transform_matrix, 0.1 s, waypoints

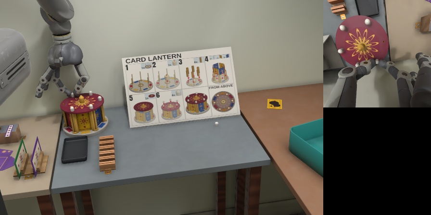R 714 47 120, 0 0 -100, 0 100 0, 6, tips 0 -16 175, 30 109 169, 0 14 178, -30 108 168. Camera -506 -407 688, 88 11 -46, 9 -99 -6
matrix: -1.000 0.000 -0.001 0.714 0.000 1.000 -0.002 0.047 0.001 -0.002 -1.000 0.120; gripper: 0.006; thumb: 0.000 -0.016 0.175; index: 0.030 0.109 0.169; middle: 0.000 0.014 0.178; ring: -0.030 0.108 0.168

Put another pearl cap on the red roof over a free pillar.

matrix: -1.000 -0.003 -0.002 0.715 -0.003 1.000 -0.011 0.047 0.002 -0.011 -1.000 0.120; gripper: 0.000; thumb: 0.000 -0.012 0.174; index: 0.030 0.108 0.169; middle: 0.000 0.008 0.176; ring: -0.030 0.109 0.169
